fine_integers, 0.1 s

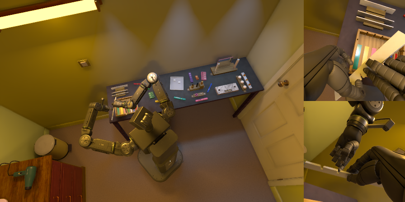R 499 60 171, 54 25 -80, 62 53 58, 0, tips 12 31 105, 20 42 105, 5 45 105, -8 35 47, -18 35 43. L 498 88 152, -57 -55 -61, -73 0 69, 24, tips 13 -14 91, 13 -65 92, 5 -36 62, -8 -34 55, -18 -33 50. Base. Camera -323 172 1586, 39 -25 -89, -66 -74 -8
49884,5972,17116,11771,23842,6895,0,1167,3125,10526,2025,4156,10529,501,4548,10547,-820,3539,4720,-1842,3505,4298,49826,8775,15232,17538,-13799,-1566,2378,1298,-1408,9110,1328,-6458,9164,544,-3635,6190,-847,-3354,5549,-1812,-3278,4974,0,0,0

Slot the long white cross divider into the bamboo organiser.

49859,5958,17123,11772,23842,6895,0,1467,4420,10127,1928,3950,10427,477,4158,10330,-906,3624,4723,-1819,3511,4307,51656,10518,17161,17539,-13797,-1579,2413,1294,-1417,9108,1334,-6517,9158,545,-3636,6201,-852,-3351,5558,-1792,-3280,4981,-1,-16,-1
